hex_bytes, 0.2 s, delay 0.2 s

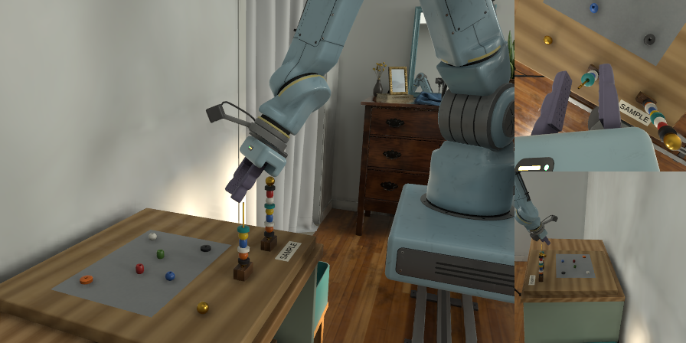R -37 213 680, -55 82 -16, -28 0 96, 32. Base. Camera 1144, 0 26 96, 100 -1 0

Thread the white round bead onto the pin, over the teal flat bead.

8969E297C7B37F886B8E6800800800
